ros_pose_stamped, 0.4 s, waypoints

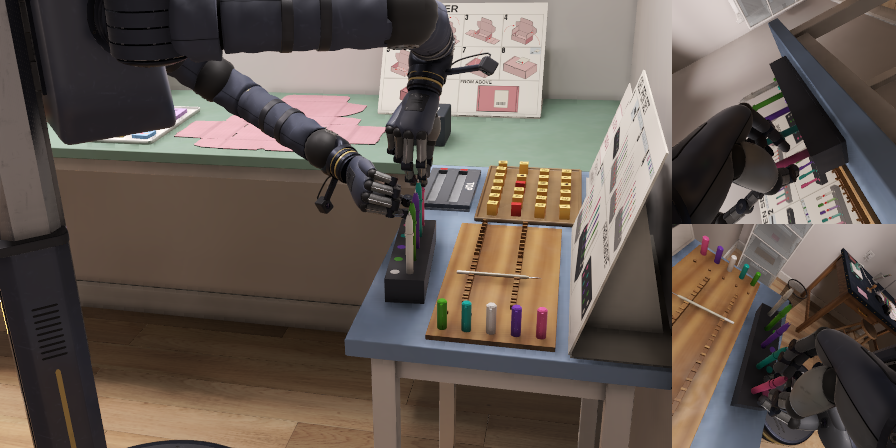R 503 -189 132, 0 0 -100, -79 -61 0, 20, tips 15 29 125, 24 64 125, 6 65 126, -10 40 66, -21 39 59. L 489 -179 70, 71 -66 -26, 68 74 -1, 9, tips 15 -30 125, 15 -63 126, 7 -43 74, -10 -40 66, -22 -39 60. Base. Camera -205 -1308 615, 40 83 -39, 89 -45 -5
right_pose: {position: {x: 0.5027, y: -0.1885, z: 0.1322}, orientation: {x: 0.898, y: -0.440, z: 0.002, w: 0.001}}
right_gripper: {position: 0.0203}
right_thumb: {thumb_x: 0.0147, thumb_y: 0.0293, thumb_z: 0.1248}
right_index: {index_x: 0.0239, index_y: 0.0644, index_z: 0.1253}
right_middle: {middle_x: 0.0058, middle_y: 0.0647, middle_z: 0.1258}
right_ring: {ring_x: -0.0097, ring_y: 0.0403, ring_z: 0.0657}
right_little: {little_x: -0.0212, little_y: 0.0393, little_z: 0.0593}
left_pose: {position: {x: 0.4891, y: -0.1795, z: 0.0697}, orientation: {x: 0.287, y: 0.739, z: -0.224, w: 0.567}}
left_gripper: {position: 0.0086}
left_thumb: {thumb_x: 0.0147, thumb_y: -0.0297, thumb_z: 0.1247}
left_index: {index_x: 0.0151, index_y: -0.0634, index_z: 0.1258}
left_middle: {middle_x: 0.0066, middle_y: -0.0431, middle_z: 0.0739}
left_ring: {ring_x: -0.0095, ring_y: -0.0397, ring_z: 0.0664}
left_little: {little_x: -0.0217, little_y: -0.0389, little_z: 0.0595}
base: {forward: 0.0000, left: 0.0000, turn_left: 0.000}

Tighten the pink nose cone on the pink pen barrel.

right_pose: {position: {x: 0.5027, y: -0.1886, z: 0.1322}, orientation: {x: 0.898, y: -0.440, z: 0.002, w: 0.001}}
right_gripper: {position: 0.0201}
right_thumb: {thumb_x: 0.0148, thumb_y: 0.0294, thumb_z: 0.1248}
right_index: {index_x: 0.0239, index_y: 0.0637, index_z: 0.1255}
right_middle: {middle_x: 0.0058, middle_y: 0.0645, middle_z: 0.1257}
right_ring: {ring_x: -0.0097, ring_y: 0.0404, ring_z: 0.0657}
right_little: {little_x: -0.0214, little_y: 0.0397, little_z: 0.0588}
left_pose: {position: {x: 0.4858, y: -0.1759, z: 0.0706}, orientation: {x: 0.287, y: 0.739, z: -0.224, w: 0.567}}
left_thumb: {thumb_x: 0.0149, thumb_y: -0.0303, thumb_z: 0.1242}
left_index: {index_x: 0.0148, index_y: -0.0632, index_z: 0.1258}
left_middle: {middle_x: 0.0065, middle_y: -0.0435, middle_z: 0.0735}
left_ring: {ring_x: -0.0095, ring_y: -0.0397, ring_z: 0.0665}
left_little: {little_x: -0.0215, little_y: -0.0388, little_z: 0.0595}
